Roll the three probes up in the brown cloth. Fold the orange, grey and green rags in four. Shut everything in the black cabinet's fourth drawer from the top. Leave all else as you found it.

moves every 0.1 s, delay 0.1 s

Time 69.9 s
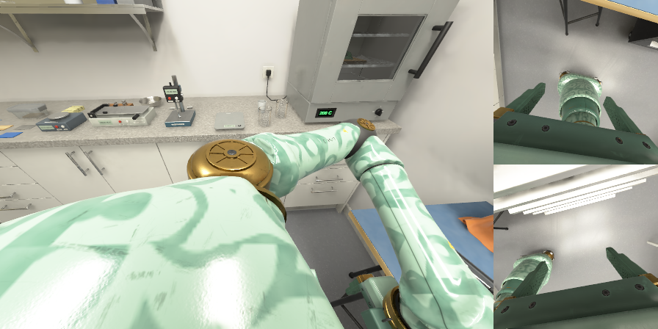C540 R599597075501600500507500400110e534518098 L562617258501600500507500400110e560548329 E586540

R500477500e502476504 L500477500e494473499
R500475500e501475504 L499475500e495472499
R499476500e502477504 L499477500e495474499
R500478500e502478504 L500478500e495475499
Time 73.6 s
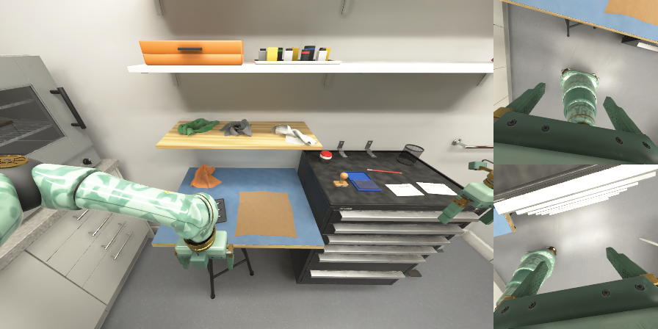C535 R659603324500600500600500499110e624520266 L473621301500600500600500499110e405544298 E500535

hold
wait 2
E500503
E500521
E500549
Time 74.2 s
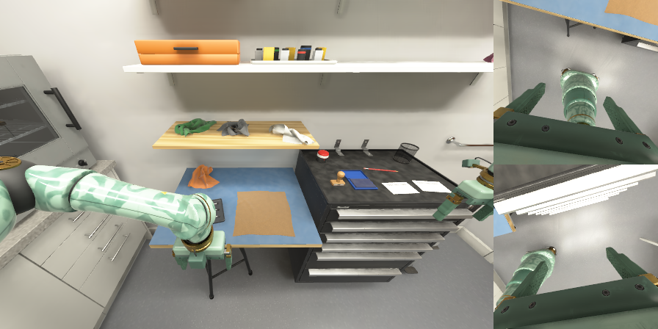C535 R658602325500600500600500500110e623520268 L473621301500600500600500500110e404544297 E500535

E500575
E500584
E500570
hold
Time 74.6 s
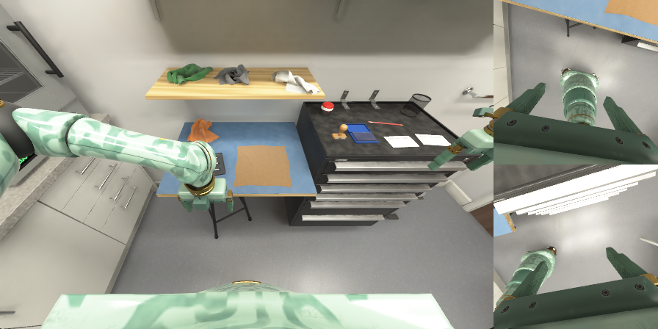C552 R658596329500600500600500500110e623513271 L473614304500600500600500500110e404537301 E500552

hold
hold
hold
hold
hold
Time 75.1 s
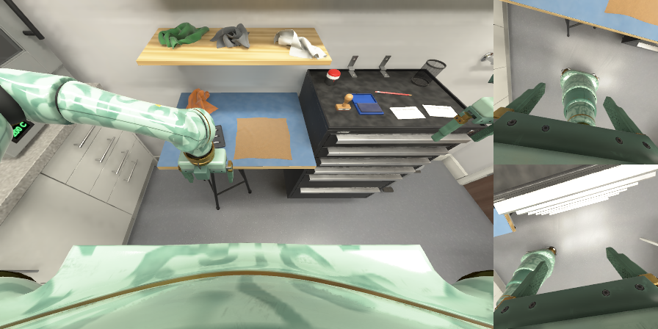C558 R658594331500600500600500500110e623511273 L473612306500600500600500500110e404535302 E500558

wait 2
R500499500502499500500
R500499502505497501500
R501499504508496503500e506500490
R502498506512495504500e508500488
R503496509516493505500e510501482
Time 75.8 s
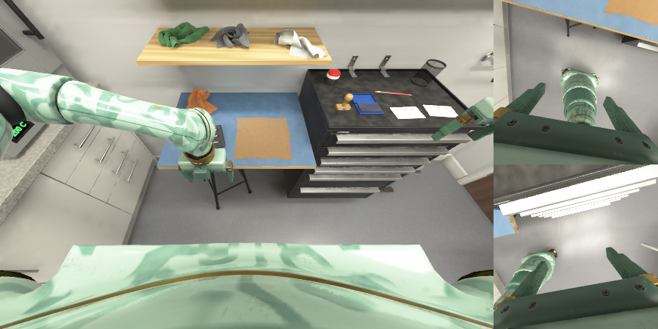C558 R658594332498600506600501503110e625511270 L473612306500600500600500500110e404535302 E500558

R503495511520492504500e512501478
R504494513523493504500e513504474
R504492515527494503500e515507471
R506490517530495501500e515511468
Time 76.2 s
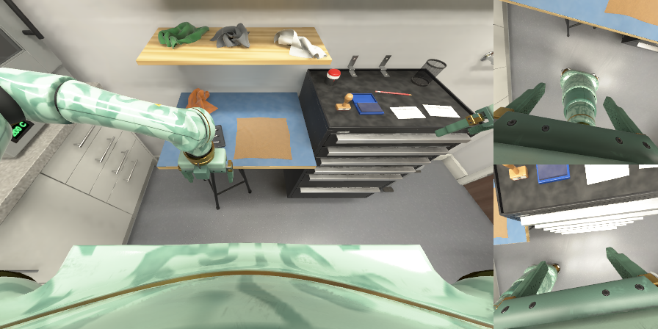C558 R659592336490594533599505515110e629511262 L473612306500600500600500500110e404535302 E500558

R507490518531498498500e515517466
R509490518531501496500e514523468
R509492517531505495500e512527470
R508496515528509493500e510533471
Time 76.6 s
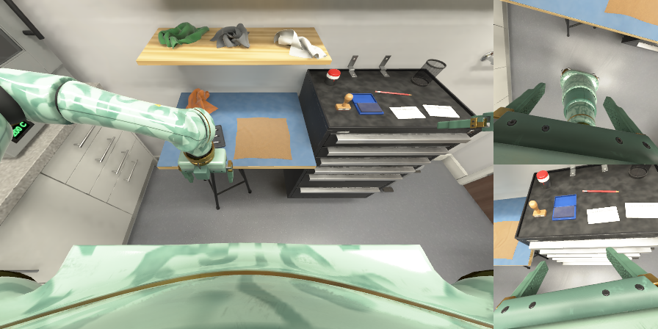C558 R663588344490572569598495519110e635518249 L473612306500600500600500500110e404535302 E500558

R505504514523513493500e506540475
R498512513517515494500e504544483
R486522513509514496500
R471530515501512498500e496551497
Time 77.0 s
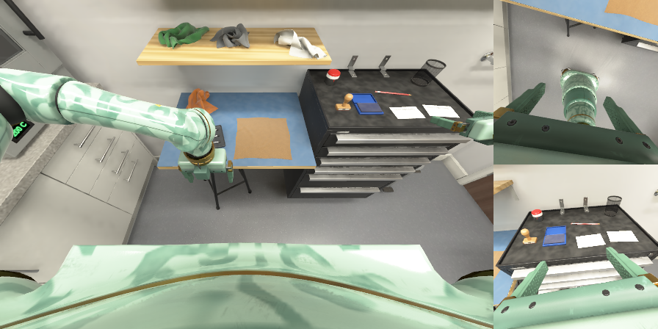C558 R665589350509545589598482499110e638533239 L473612306500600500600500500110e404535303 E500558

R451535518493507500500e493547509
R435537515486500501500e490542515
R423531511482493501500e489533519
R415526502478488501500e489525522
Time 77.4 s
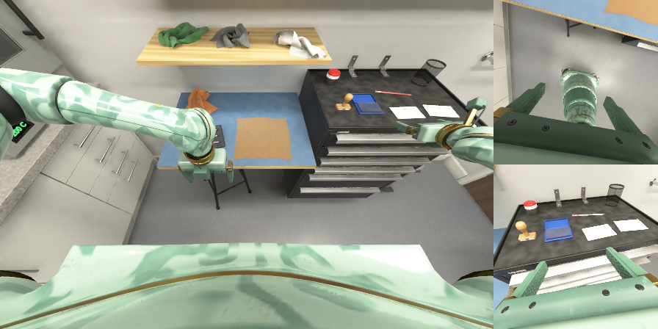C558 R647603356519551584598480490110e636552241 L473612306500600500600500500110e404535302 E500558

R413519493476482500500e490516523
R415513483475478499500
R422507474475474497500
R431502466477472495500
